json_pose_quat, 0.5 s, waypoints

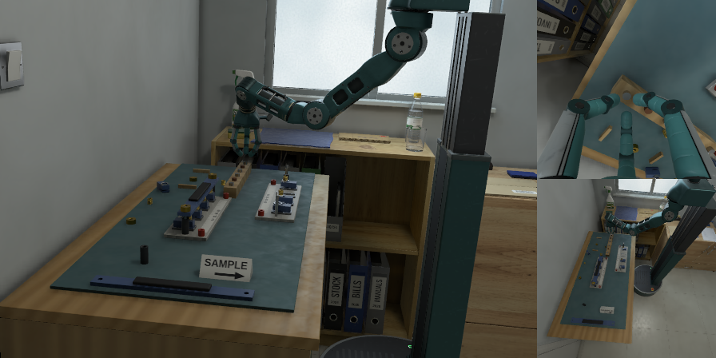R 568 -233 938, 0 0 -100, -10 100 0, 23, tips 0 -20 153, 17 10 153, -17 10 153. Base. Camera 302 1755 1409, 9 -96 -27, -99 -10 5
{"arm": {"position": [0.568, -0.233, 0.938], "rotation": [0.001, -0.049, 0.999, -0.001], "gripper": 0.023, "thumb": [0.000, -0.020, 0.153], "index": [0.017, 0.010, 0.153], "middle": [-0.017, 0.010, 0.153]}, "base": [0.000, 0.000, 0.000]}

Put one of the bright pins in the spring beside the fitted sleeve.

{"arm": {"position": [0.568, -0.232, 0.906], "rotation": [0.000, -0.048, 0.999, 0.002], "thumb": [0.000, -0.019, 0.153]}}
